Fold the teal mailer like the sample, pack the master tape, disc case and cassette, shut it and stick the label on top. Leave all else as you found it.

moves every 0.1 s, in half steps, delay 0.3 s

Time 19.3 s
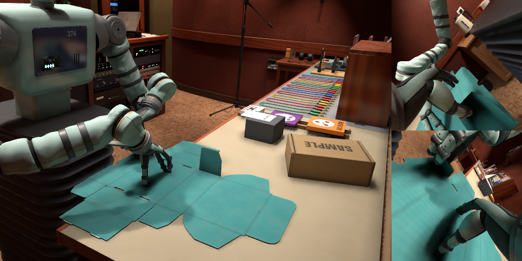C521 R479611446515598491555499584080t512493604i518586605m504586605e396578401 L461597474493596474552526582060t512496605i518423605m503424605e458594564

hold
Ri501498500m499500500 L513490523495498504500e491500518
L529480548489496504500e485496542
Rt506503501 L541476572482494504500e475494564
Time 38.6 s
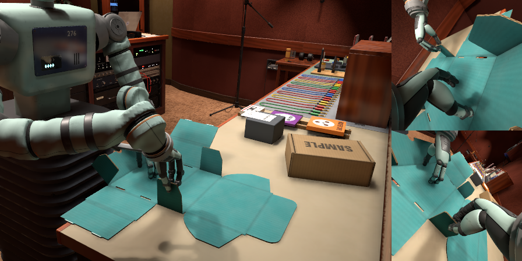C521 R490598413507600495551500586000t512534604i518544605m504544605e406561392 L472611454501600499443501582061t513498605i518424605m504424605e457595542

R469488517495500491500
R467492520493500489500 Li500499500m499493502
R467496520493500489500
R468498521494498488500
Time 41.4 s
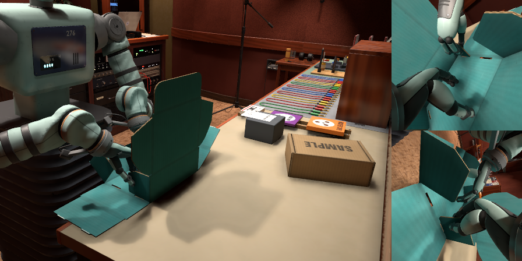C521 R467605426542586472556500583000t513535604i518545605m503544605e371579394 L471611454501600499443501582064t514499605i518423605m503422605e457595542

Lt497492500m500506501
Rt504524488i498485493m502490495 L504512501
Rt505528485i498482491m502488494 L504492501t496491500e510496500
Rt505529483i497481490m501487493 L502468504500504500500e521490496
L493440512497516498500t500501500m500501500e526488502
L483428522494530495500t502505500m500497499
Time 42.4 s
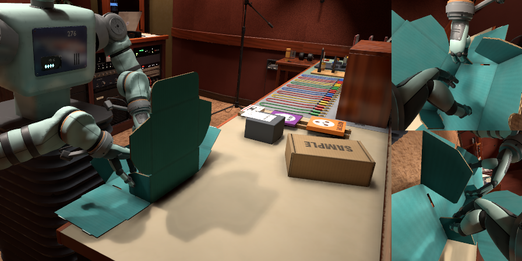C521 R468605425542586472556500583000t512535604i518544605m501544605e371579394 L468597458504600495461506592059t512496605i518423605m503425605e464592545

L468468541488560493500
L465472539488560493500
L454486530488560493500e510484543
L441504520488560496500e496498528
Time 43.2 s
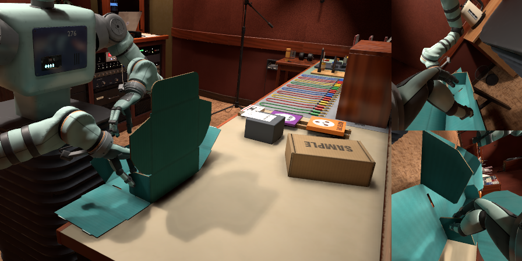C521 R468605426542586472557500583000t512535604i518544605m501544605e371580394 L448592471502596473547523585061t512498605i518423605m503424605e471586565

L479564468494502495500
L497552465493498492500
L517532462493498492500
L530512465492500494500
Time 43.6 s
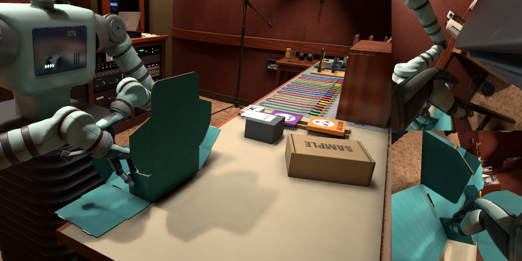C521 R468605426542586472556500583000t512535604i518544605m501544605e371580394 L438607465501595468559525577061t512498605i518423605m503424605e461593563

L526490477492498501500
L517478491489496511500
L516476495484494518500
L519478495482494524500e491500518
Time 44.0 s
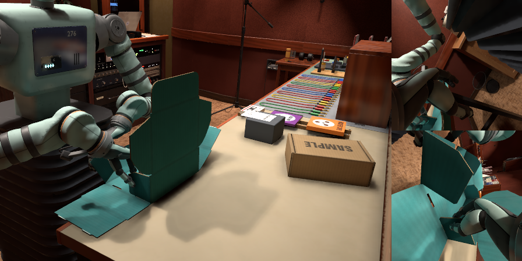C521 R468605425542586472556500583000t512535604i518544605m501544605e371580394 L442611458505593464560527576061t512498605i518423605m504424605e461593560

L522482492480494525500
L523486490482494524500
Rt507529484m503486492 L523490490484494521500m499499500
L524492488487494517500
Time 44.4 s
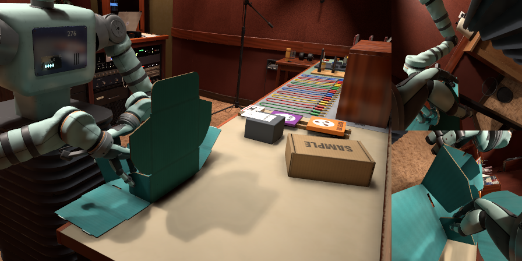C521 R468605426542586472556500583000t512535604i518544605m501544605e371579394 L446606456491587451550546573061t512498605i518423605m504424605e460593563

R497508498506494492500 L520494487491496511500
R495510496509488482500t506529484i498481490m500487493 L516494489
R494510498499492479500e464518517 L508494493500500500500
R494510501489498479500e468526528 Lm498499499
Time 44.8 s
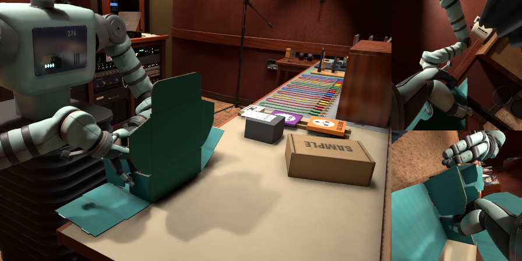C521 R468605425543586473556498583000t513535604i518544605m504544605e371579394 L450604453482580443542558570061t512498605i518423605m504424606e460593564

R494512501486500479500e471524528
R497512500486500482500e472520526
R497512500488500483500e476518524 Lm498498500
R497512500488500486500e478516521
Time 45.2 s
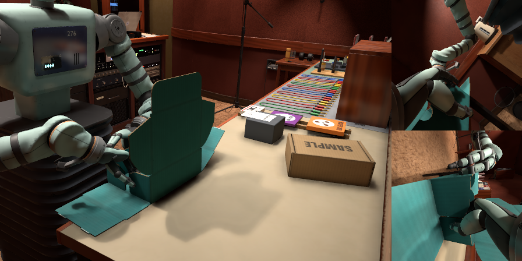C521 R467605425560575472551492586000t512536604i517545605m505545606e362583398 L452604452482580443541559569061t512498605i518423605m504424605e462592563

R497510500490500490500t507528484m499485491e484512518
R498510499493500492500
hold
R498510499497500498500 Lm499498500
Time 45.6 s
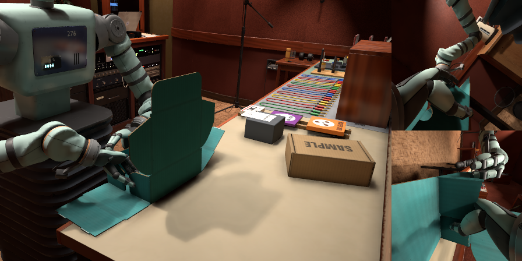C521 R467605426567566467550493586000t512536604i517545605m505545606e358586402 L452604452482580443541559569061t512498605i518423605m503424605e462592563

hold
hold
L499498504
L494502524504506495500m499497501
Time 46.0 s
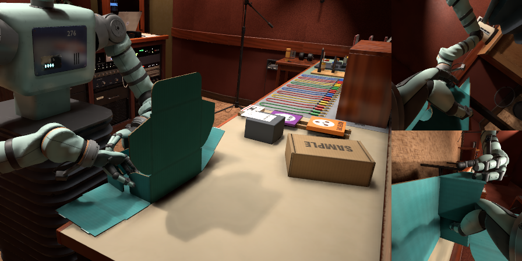C521 R467605426569564466549493587000t512536604i517545605m504545606e358586403 L452604452482580443541559569061t512498605i518423605m503424605e462592563

Rt508528484 L495502546506512489500
L515496575503512490500m500501500
L541486597499508492500m501502500e511464587
L555482608496506495500e502458595
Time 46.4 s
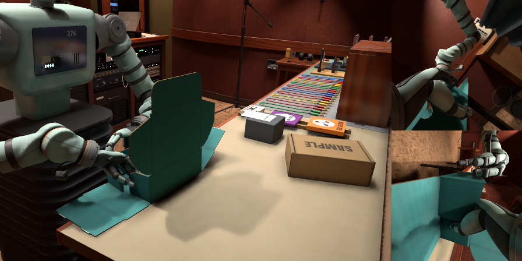C521 R467605426569565466549493587000t512536604i517545605m504545606e358586403 L451604457483582445547556569063t512498605i518423605m502421606e463591567

L558482611496506495500
L561484610495504494500
Rt505529484m501488493 L562488609494502495500
L572498603495496496500
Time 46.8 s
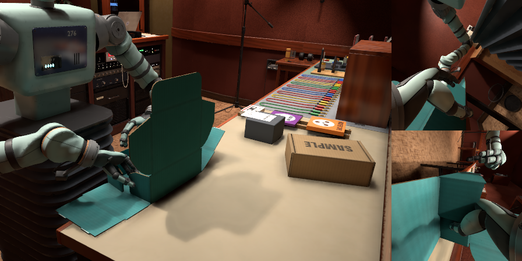C521 R467605426569565466549493587000t512535604i517545605m504544606e358586402 L462601480485582444553554565062t513498605i518423605m503423606e464581587

L579506597494490498500
L583512595492488497500
L585514593492486497500
L584512580494486498500
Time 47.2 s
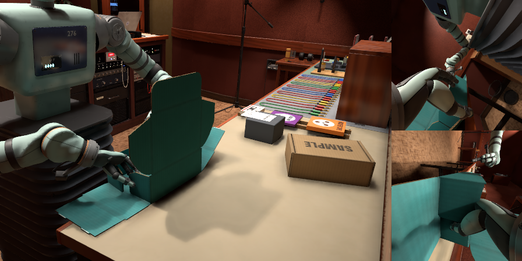C521 R467605426568565466549493587000t511535604i517545605m501544606e358586402 L478601503489579440553556564062t513498605i518423605m503423606e459572603

L583512556495488496500
L575508507
L559502462499500502500
L530482438494512511500e555520439
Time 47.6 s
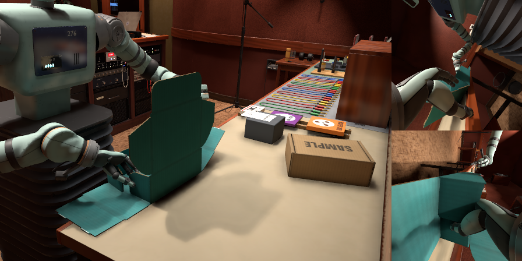C521 R467605426568565466549493587000t511535604i517545605m501544606e358586402 L497603520496576435548559566062t513498605i518423605m503423606e456570606

L505464428491524518500e546528427
L489452426496526522500e545522429
L479450426504522521500e545504441
L473454424511516519500
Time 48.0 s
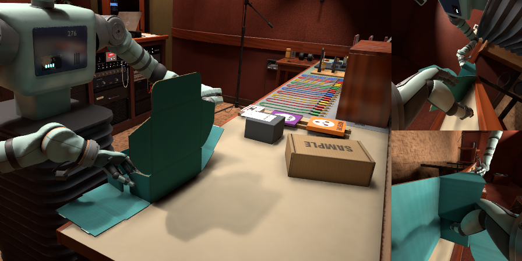C521 R467605426568565466549493587000t511535604i517545605m501544606e357586402 L504600508485572432549565558062t513498605i518423605m503423606e467575593

L471464420515510514500
Rm503487493 L468478417518504509500m500500499
L466490420521500506500
L465506428519498502500
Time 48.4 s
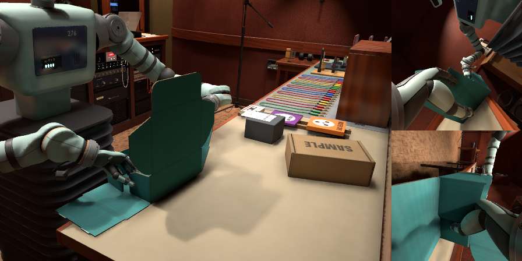C521 R467605426568565466549493587000t511535604i517545605m501544606e357586403 L498591492466573441547568557061t513498605i518423605m504424606e477575581

Rm499488493 L467520434514498498500
L469524446513500493500
L472524458515500491500
L483514477m500499501
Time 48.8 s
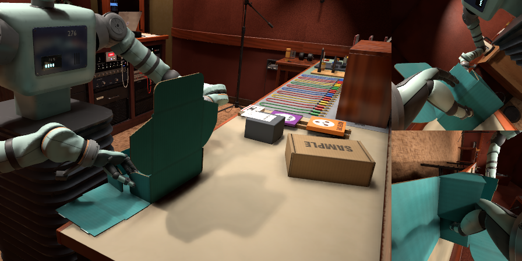C521 R467605426569564466549493587000t511535604i517545605m505544606e357586403 L491593476464579451545561565060t513498605i518425606m504424605e481575571

Rm503487493 L495504494502498497500
hold
Lm500501501
Lt500498500m500500501
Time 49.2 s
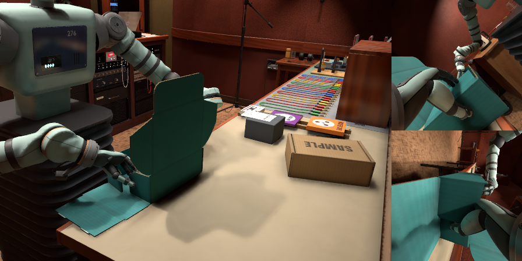C521 R467605426569564466549493587000t511535604i517545605m502544606e357586403 L488596470467584456547555569062t512498605i518423605m504423605e481576568

Rm498488493 L498506499505500496500t500496500
L500510497512502491500t500496500
L498514496521502486500t500499500
L496518495526500482500t500494500i500505500m500503499
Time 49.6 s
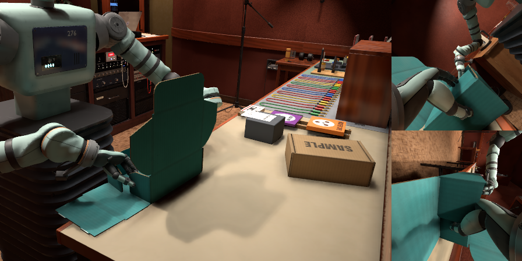C521 R467605426569564466549493587000t511535604i517545605m506544606e357586403 L488596470468584456547554569062t513497605i518423605m504422606e481576568

L496518495526500480500
Rt507530483 L498516499522500482500t500494500i500505500m500503500
L500516500519500485500t500493500i500505500m500504500
Rt506529484 L500514500517500488500i500505500m500504500
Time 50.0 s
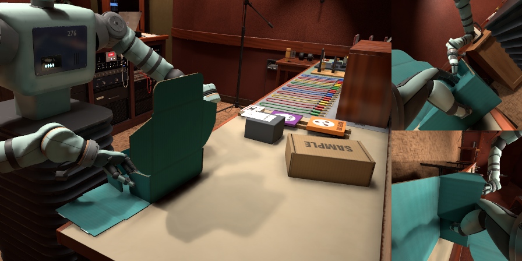C521 R467605426569564466550493587000t511535604i517544605m507544606e357586403 L488600470479594472554535577055t513493605i518426605m504424605e486571566

L499514502516500489500t500495500i500506500m500504500
L500516503514500488500t500495499i500505500m500503500
L500516503514500488500t500495499i500505500m500503500
L502514501513500490500t500495500i500505500m500504500
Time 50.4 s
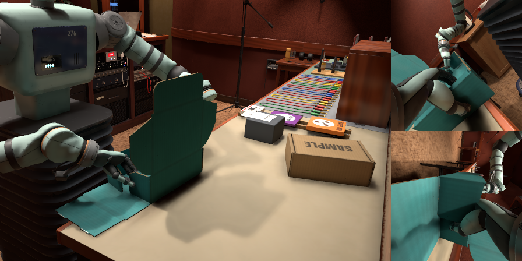C521 R467605426569564466550493587000t511535604i517544605m507544606e357586403 L488604471489598485556519581047t513488605i518430605m504428605e489568564

L503512502513500490500t500495500i500506500m500504500
L503512502513500490500t501494500i500506500m500504500
L502508504512500491500t501493499i500507500m500504500
L502506504509500495500t500492498i500507499m500505499
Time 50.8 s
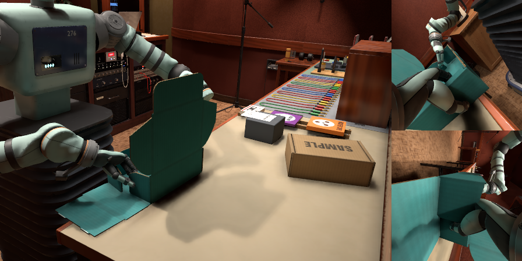C521 R467605426569564466550493587000t511535604i517544605m507544606e357587403 L489608471497600495557506582037t513483604i518434605m504432605e491566562

L505502504t500491498i500508499m500505499
L506502502496500502500t500491498i500507498m500505499
L506500502491500505500t500492499i500507499m500504500
L505498504489500507500t500491498i499507499m500504500
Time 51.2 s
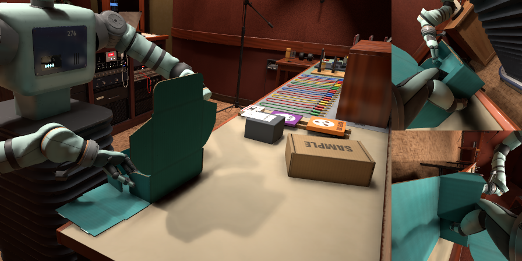C521 R467605426569564466550493587000t511535604i517544605m507544606e357587403 L490609472501600502557498582025t513477603i518440605m504438604e492565560

L505498504487500510500t500490498i499508499m500504500
L504498505485500513500t500490497i499509498m500504499
L504498505482500514500t500489497i500509498m500504500
L502498504482500514500t500488496i500508497m500504499
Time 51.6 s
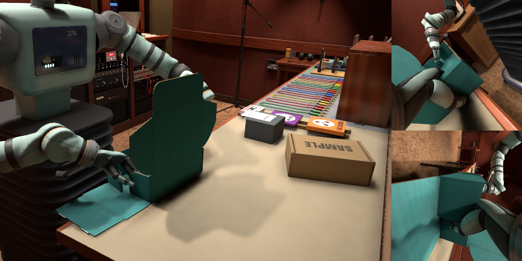C521 R467605426569564466549493587000t511535604i517544605m507544606e357586403 L491609473495600493557508582015t514472603i517445604m504443604e490567563

L502498501t500487496i500508498m500504500
L500498500496500502500t500487495i500507498m500504499
Lt501486494i500508497m500504499
Lt501484494i500510497m500504499
